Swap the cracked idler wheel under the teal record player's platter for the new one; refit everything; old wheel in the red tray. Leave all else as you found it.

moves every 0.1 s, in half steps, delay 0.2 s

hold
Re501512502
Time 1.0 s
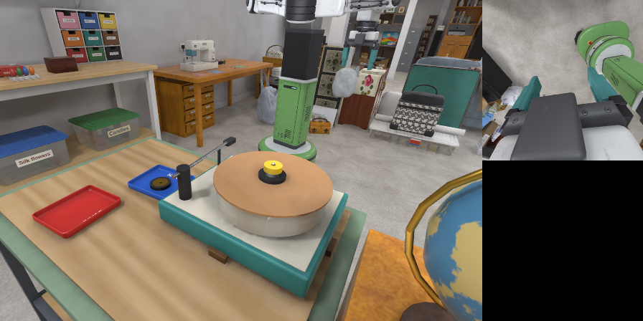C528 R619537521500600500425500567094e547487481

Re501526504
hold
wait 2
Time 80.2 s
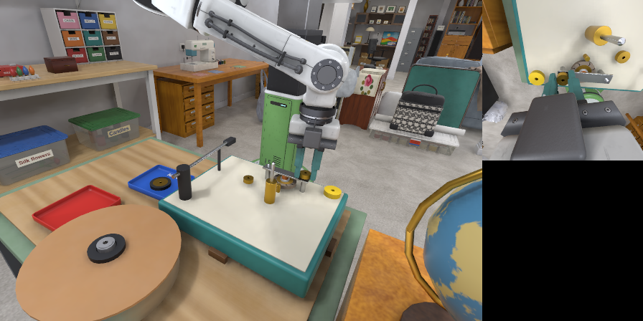C528 R539577372500600500400500509024e464486386

R501494502500388500500
R501494502500388500500
R501494502501394502500
R500494500501432502500
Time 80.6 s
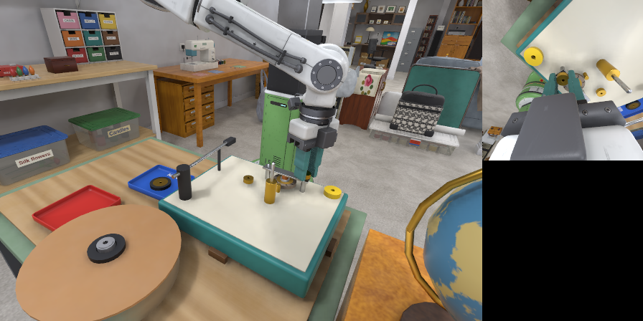C528 R539577372500600500425500434024e465484386

R500494500500474500500
hold
R500494500500500500500
hold
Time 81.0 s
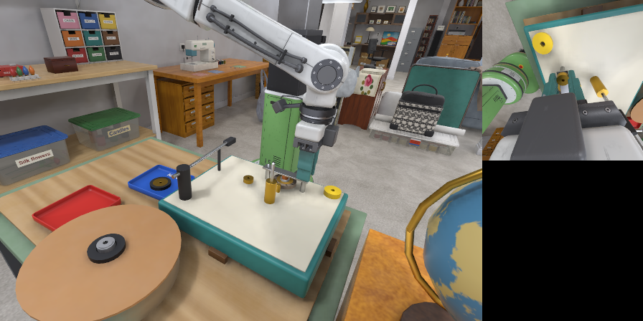C528 R539577372500600500448500415024e465484386

R500494500500500500510
R500496500
R500498500500524500500
R500498500500568500500
R500498500500600500500
R499500503500612500500
R499500503500612500500e495516504
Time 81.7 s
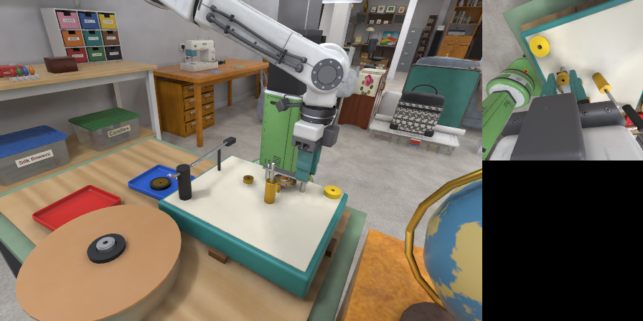C528 R539576372500600500418500443034e465484386

R500500500500612500500
R500500500500614500500
R498500501500614500500
R500498500499614498500
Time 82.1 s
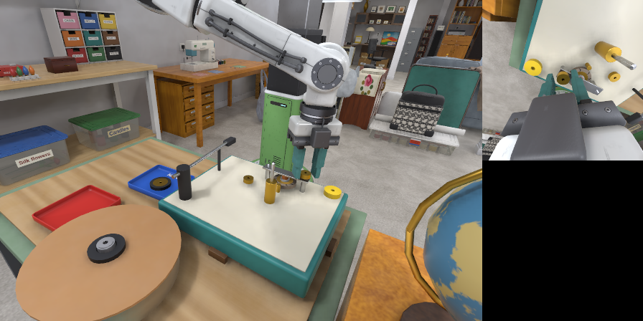C528 R539577372500600500402500521034e464487386

R500498500499612498500
R501500502500612500500
R501500502500614500500
R500500500500614500500
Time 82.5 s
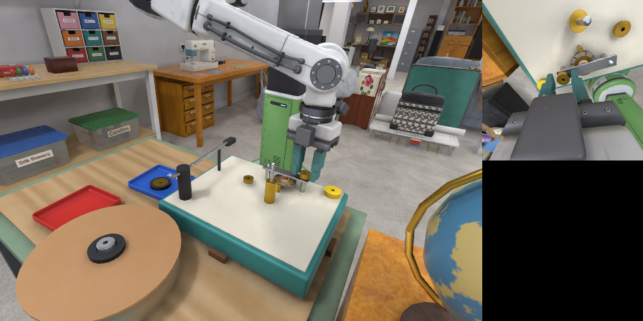C528 R539576372500600500448500585034e463489387

R500498500500614500500
R500498500500612500500
R500500500500612500500
R500500500500612500500
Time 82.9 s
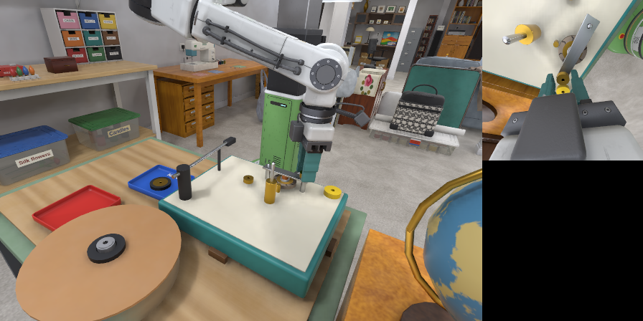C528 R539576372500600500518500598034e462491388

R500500500500614500500
R500498500500614500500
R500500500500614500500
R500500500500588500466
